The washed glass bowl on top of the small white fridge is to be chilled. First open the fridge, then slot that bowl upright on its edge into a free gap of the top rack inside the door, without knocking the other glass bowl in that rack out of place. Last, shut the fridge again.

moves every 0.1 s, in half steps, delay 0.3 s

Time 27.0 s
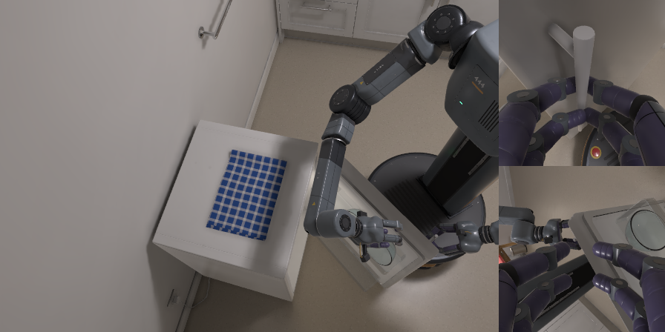C564 R566817330570571501429570505026t522477676i522522675m478523676r478477676e541781432 L615881338424565505506500600000t522506675i522494676m478498673r478509677e731760306

hold
L497502495500498500500
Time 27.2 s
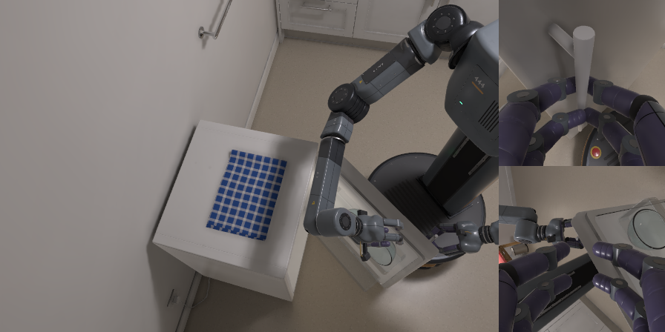C564 R566817330571571501430571506026t522477676i522522675m478523676r478477676e541781432 L615881338424565505506500600000t522506675i522494676m478498673r478509677e731760306

L490502490500496500500
L481502482500494500500
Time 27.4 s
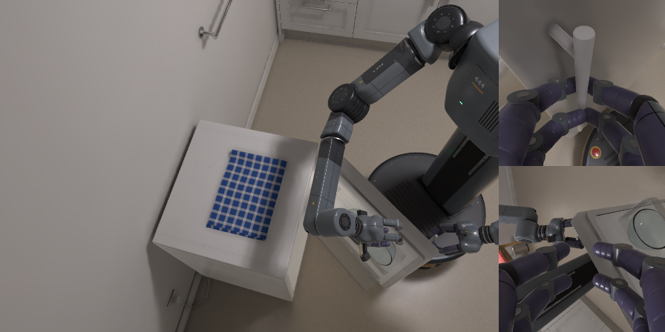C564 R566817330571570501430571506026t522477676i522522675m478523676r478477676e541781432 L615881338424565505506500600000t522506675i522494676m478498673r478509677e731760306

L474502476500492500500
L465502470500490500500
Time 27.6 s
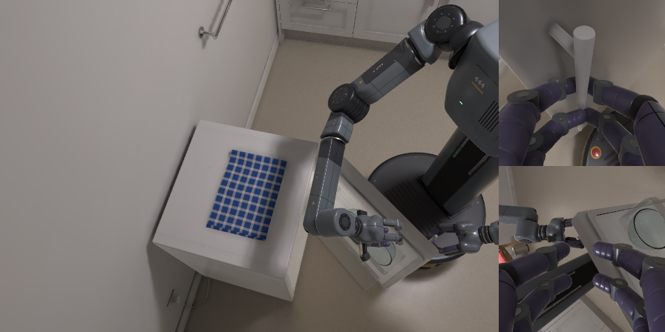C564 R566817330571570501430571506026t522477676i522522675m478523676r478477676e541781432 L614881337424565503504500600000t522506675i522494676m478498673r478509677e732761307

L456500465500490500500
L445500458500490500500
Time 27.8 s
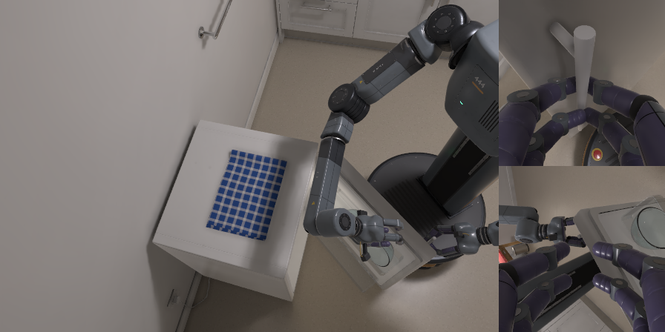C564 R566817330571570501430571506026t522477676i522522675m478523676r478477676e541781432 L612881335424565502502500600000t522506675i522496675m478498673r478509677e733763311

L434500454500490500500e502570600
L425500450500494498500e484580599
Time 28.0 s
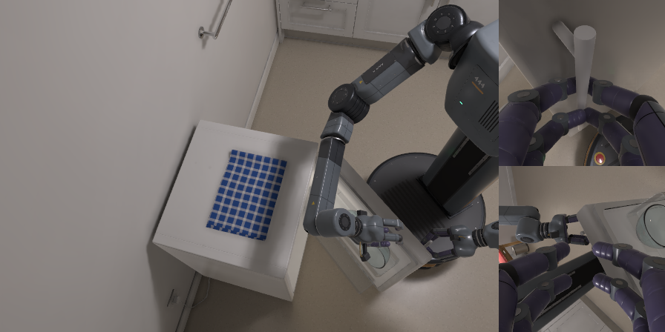C564 R566817330571570501430571506026t522477676i522522675m478523676r478477676e541781432 L606881330425566498498500600000t522506675i522496675m478498673r478509677e735767317

L419498449e465580572
L414498450498500498500i500534477e448574532
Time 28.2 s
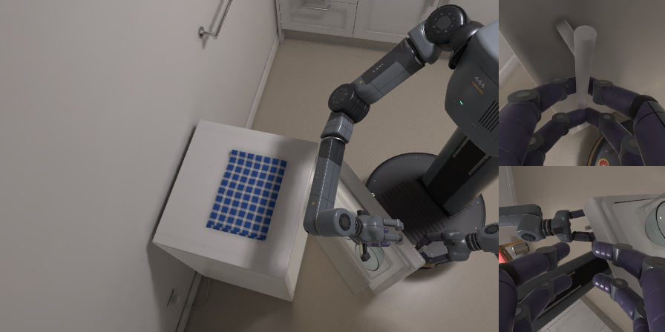C564 R566817330571570501430571506026t522477676i522522675m478523676r478477676e541781432 L598881325425566496494500600000t522505675i522497674m478498672r478509677e735775328

L412498453498504498500e441566500
L411498457500508500500e435558477
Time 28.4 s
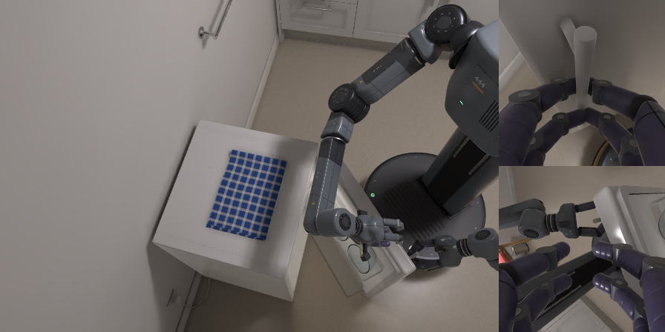C564 R566817330571570501430571505026t522477676i522522675m478523676r478477676e541781432 L592881321426567496494500600000t522506675i522496675m478498673r478509677e731784337

L412498462500510500500e430550461
L409498465500512498500t500476486i500533479m500530482r500461476e426544452
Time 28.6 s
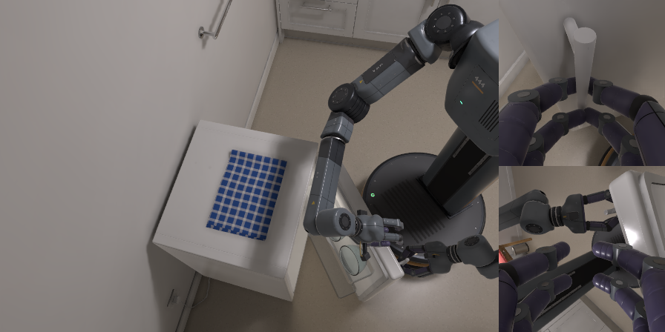C564 R566817330571570501430571506026t522477676i522522675m478523676r478477676e541781432 L582881316427568497496500600000t522506675i522496675m478498673r478509677e725791337

L408496469500514498500t500481490i500526485m500523488r500468483e421538449
L408496473500518498500e415534448
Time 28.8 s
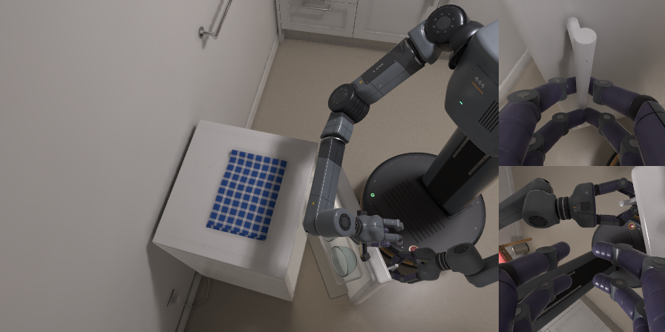C564 R566817330571570501430571506026t522477676i522522675m478523676r478477676e541781432 L573881312427568500500500600000t522507676i522495675m478498673r478509677e717797333

L407498477498520498500e410530451
L404498480498520498500t499485493i500520490m500516492r500476488e404526458
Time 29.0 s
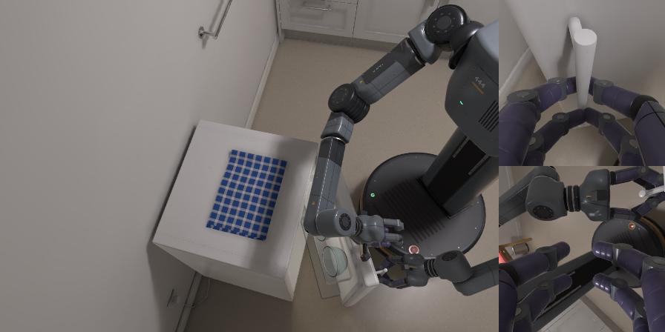C564 R566817330571570501430571506026t522477676i522522675m478523676r478477676e541781432 L563881308427569504505500600000t523507676i522495675m478498673r478509677e708801328

R500498500 L405498485500520498500t499487494i500518492m500515494r500478489e401520465
L406498489500520498500e398516471
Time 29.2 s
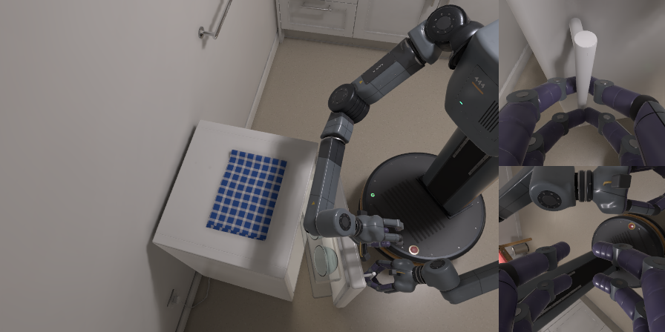C564 R566817330571570501430571506026t522477676i522522675m478523676r478477676e541781432 L552881306429569509513500599000t523507676i522495675m478497673r478510677e699805322

L409498494498520498500i500518491m500515493e399512477
L415498497498520498500e404508482
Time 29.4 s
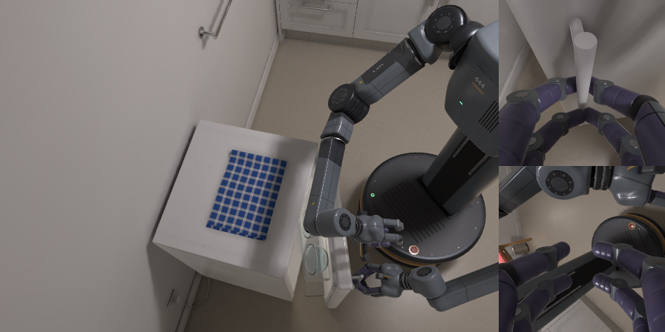C564 R566817330571570501430571506026t522477676i522522675m478523676r478477676e541781432 L542881304430570514520500598000t522508676i522494675m478497674r478510677e688807318

L422498500498518498500e409502487
L432498502498514498500t500484492i500522488m500519490r500473486e420498492
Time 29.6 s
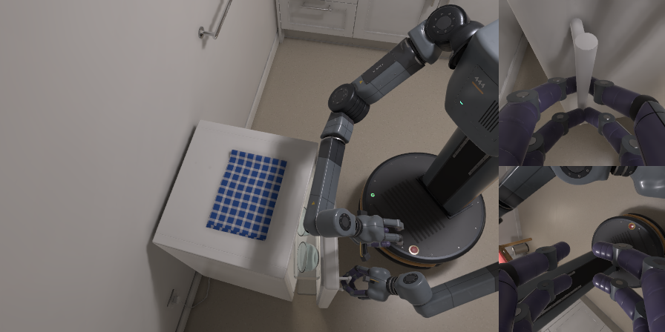C564 R566817329571570501430571506026t522477676i522522675m478523676r478477676e541781432 L532881303432571520528500596000t522508676i522494676m478497674r478510677e676808316

L442498504498512498500t500485493i500520490m500517492r500475488e429496496
L450498504500510498500t500482491i500524487m500521489r500472485
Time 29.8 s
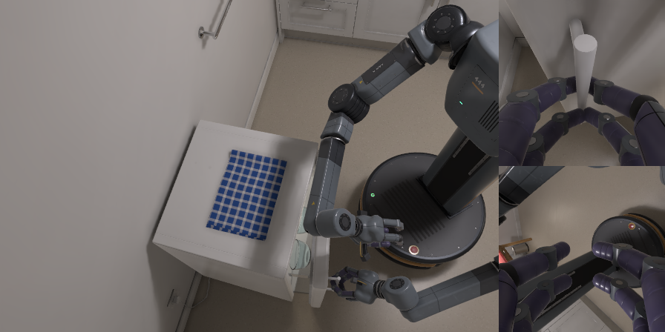C564 R566817329571570501430571506026t522477676i522522675m478523676r478477676e541781432 L523881303434571524535500594000t522508676i522494676m478497674r478510677e666809314

L456498505500508500500t500480489i500527484m500524486r500468482
L467498503498508500500t500477487i500531481m500528483r500464478
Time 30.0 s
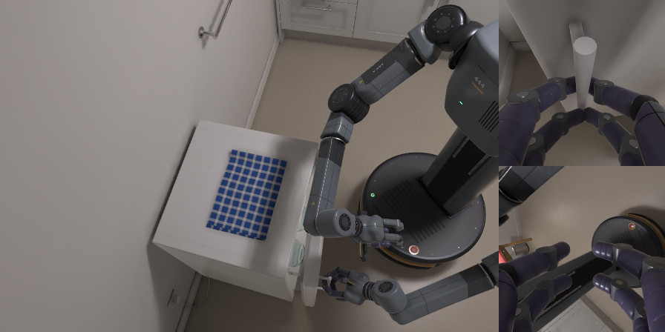C564 R566817330571570501430571506026t522477676i522522675m478523676r478477676e541781432 L517881304436572527539500592000t522508676i522494675m478497674r478510677e658808314

L475500503t500475486i500534479m500531481r500461476
L492502498498502498500t500477486i500537475m500534478r500458472
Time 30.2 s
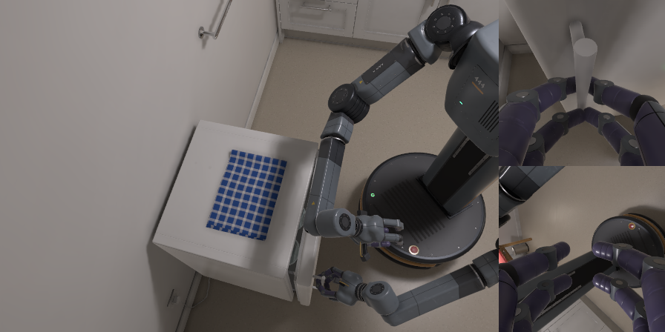C564 R566817330571570501430571506026t522477676i522522675m478523676r478477676e541781432 L512881304437572530542500591000t522507676i522494675m478497674r478510677e652808313

L499498496t499479488i500542472
R502500498 L499498496500500502500
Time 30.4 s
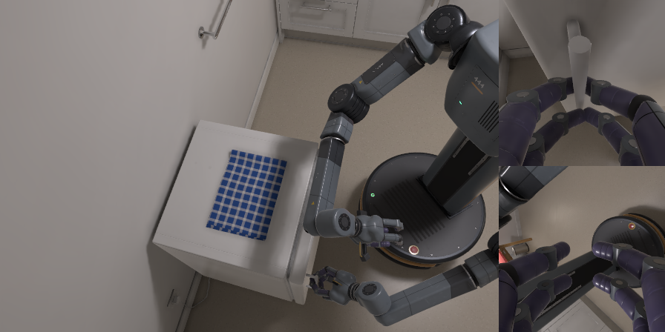C564 R566817330571570501430571506026t522477676i522522675m478523676r478477676e541781432 L507881306439573531545500589000t523501673i522490678m478498673r478509677e647807313

hold
hold
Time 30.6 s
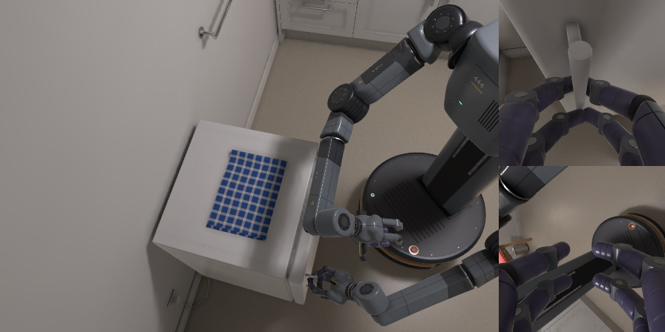C564 R567817330571570501430571505026t522477676i522522675m478523676r478477676e541781432 L507881306439573531545500589000t523501673i522490678m478498673r478510677e646806313

L501498496
Lt499480488i500542473m500532479r500459473
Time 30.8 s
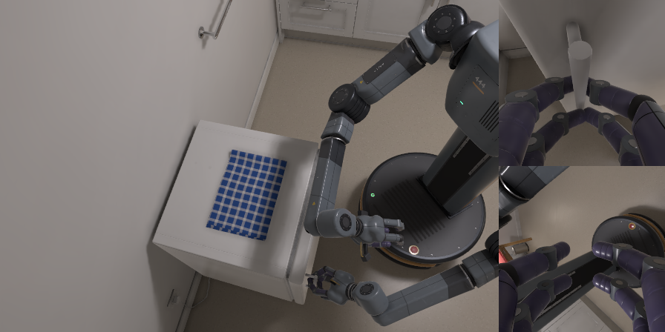C564 R566817329571570501430571505026t522477676i522522675m478523676r478477676e541781432 L507881306439573531546500589000t523501673i522490678m478498673r478510677e647807313

Lt499489493i500530481m500521487r500470482
R502500500 Lt499507500i500506493m500498498r500494494
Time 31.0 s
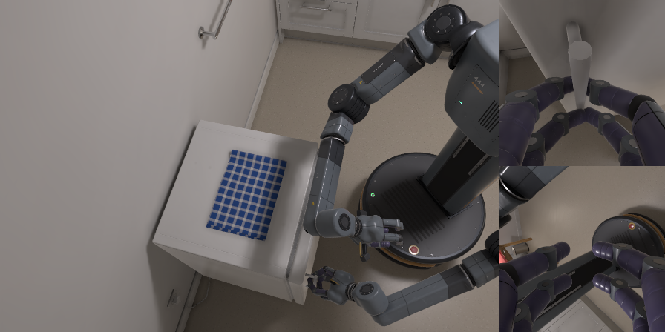C564 R566817330571570501430571506026t522477676i522522675m478523676r478477676e541781432 L507881306439573531546501589000t523501673i522490678m478498673r478510677e647807313

Lt499520503i500488498m500481502r500512498
Lt499520503i500486499m500479503r500514499
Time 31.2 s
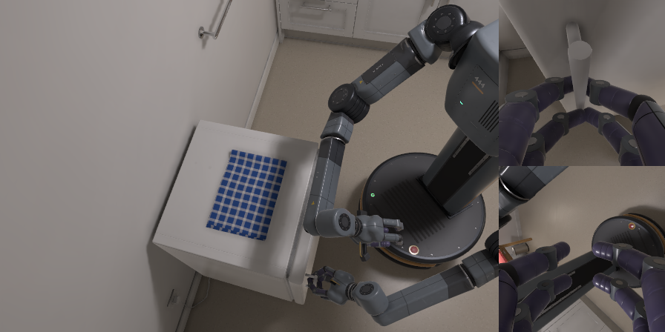C564 R566817330571570501430571506026t522477676i522522675m478523676r478477676e541781432 L507881306439573531546500589000t523502673i522490678m478498673r478510677e647807313

L502500498t500515503r500513501
hold
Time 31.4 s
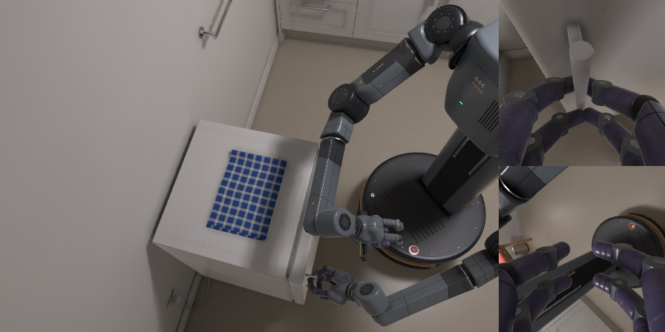C564 R566817330571570501430571506026t522477676i522522675m478523676r478477676e541781432 L507881305438573531545501589000t522509673i522490674m478493673r478510675e647807313

hold
hold
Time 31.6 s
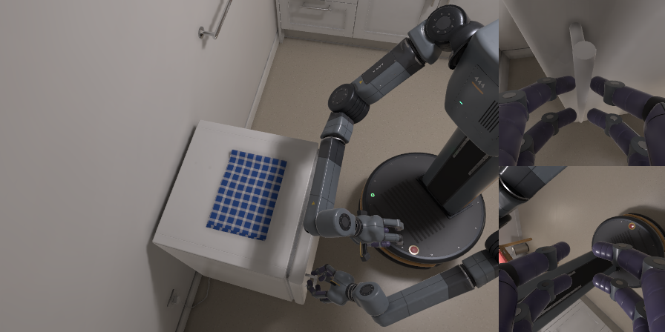C564 R566817330571570501430571506026t522477676i522522675m478523676r478477676e541781432 L507881305438572531545501589023t522522675i522479676m478479675r478521675e647807313

L509494496
L518488491
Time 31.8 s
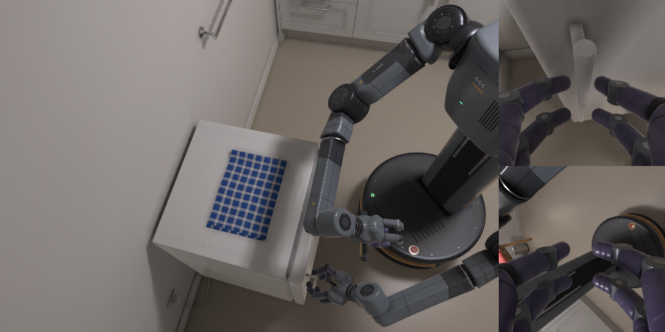C564 R566817330571570501430571506026t522477676i522522675m478523676r478477676e541781432 L507881305438572531545501589027t522523676i522477676m478477676r478523676e647807313

L529480486
L539472481
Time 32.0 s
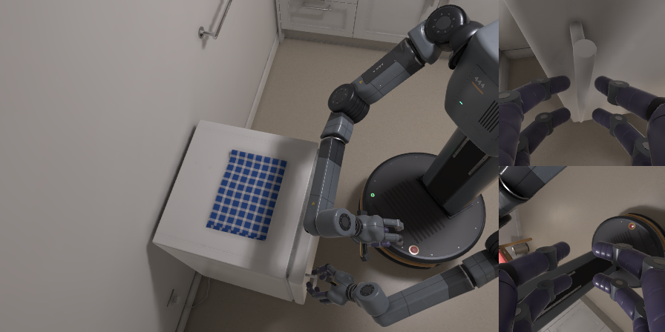C564 R566817330571570501430571506026t522477676i522522675m478523676r478477676e541781432 L508880305438572531545501589027t522524676i522477676m478477676r478523676e648807313

L550466475
L559460471e559494481
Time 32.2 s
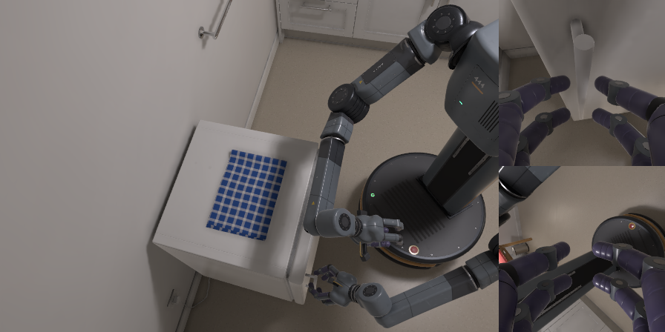C564 R566817330571570501430571506026t522477676i522522675m478523676r478477676e541781432 L511878303438573530545501589028t522524676i522477676m478477676r478523676e651807312

L562456468e563492482
L561458470
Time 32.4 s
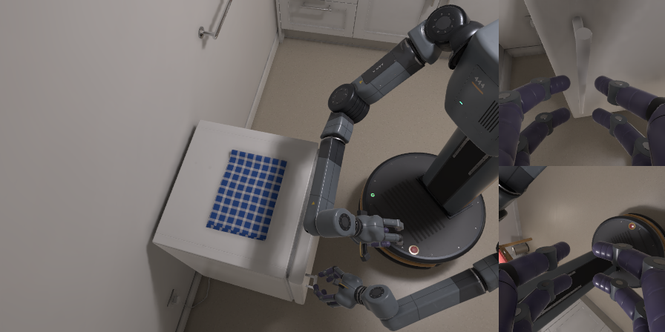C564 R566817330571570501430571506026t522477676i522522675m478523676r478477676e541781432 L518874300438573530545501589028t522524676i522477676m478477676r478523676e657806309

L550466475
L534476482
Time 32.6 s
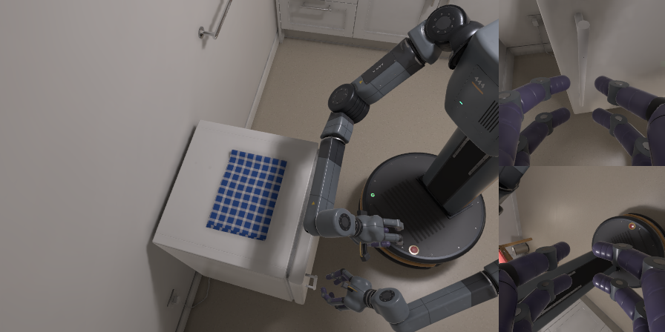C564 R566817330571570501430571506026t522477676i522522675m478523676r478477676e541781432 L523870297438573530545501589028t522524676i522477676m478477676r478523676e664805307

L516488491
L505496497
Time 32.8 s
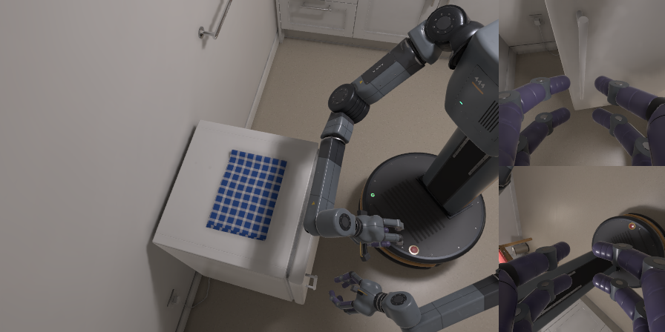C564 R566817330571570501430571506026t522477676i522522675m478523676r478477676e541781432 L529866294438572530545501589028t522524676i522477676m478476676r478523676e670804305

hold
hold
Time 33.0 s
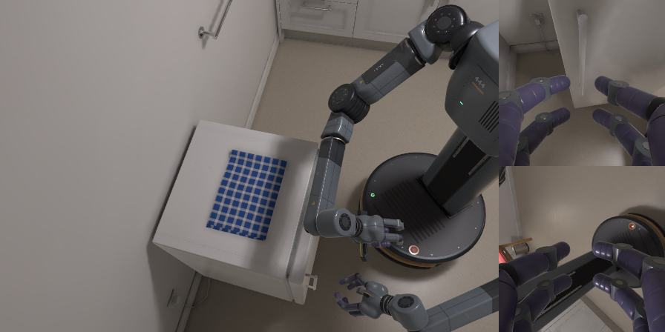C564 R566817330571570501430571506026t522477676i522522675m478523676r478477676e541781432 L531864293438572531545501589028t522524676i522477676m478476676r478523676e672803304

hold
hold
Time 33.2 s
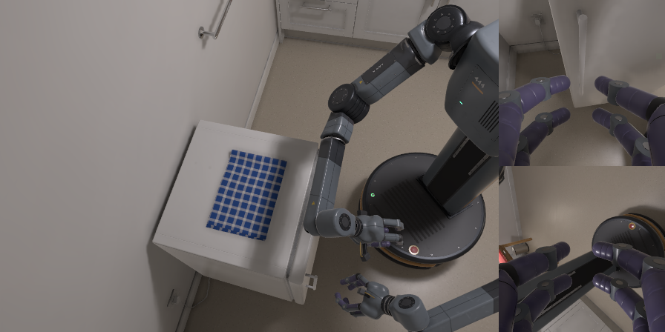C564 R566817330571570501430571506026t522477676i522522675m478523676r478477676e541781432 L531864293438572531545501589028t522524676i522477676m478476676r478523676e672803304

hold
hold
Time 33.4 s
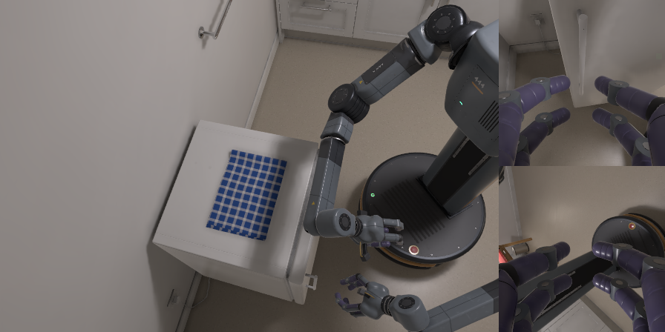C564 R566817330571570501430571506026t522477676i522522675m478523676r478477676e541781432 L531864293438572531545501589028t522524676i522477676m478476676r478523676e672803304

hold
hold
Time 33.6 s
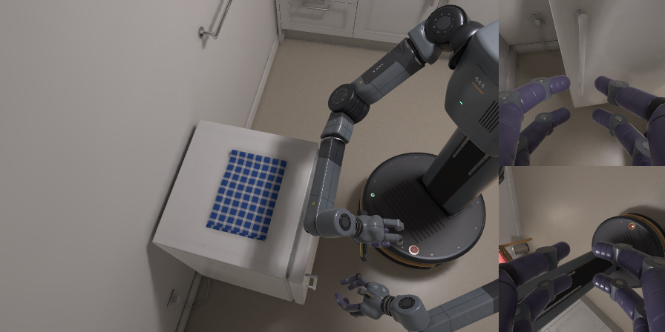C564 R566817330571570501430571506026t522477676i522522675m478523676r478477676e541781432 L531864293438572531545501589028t522524676i522477676m478476676r478523676e672803304

hold
hold
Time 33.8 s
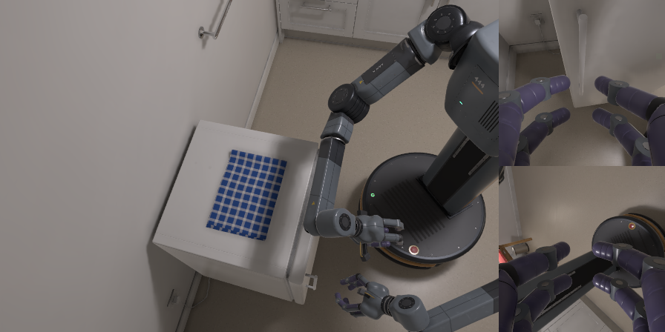C564 R566817330571570501430571506026t522477676i522522675m478523676r478477676e541781432 L531864293438572531545501589028t522524676i522477676m478476676r478523676e672803304

done
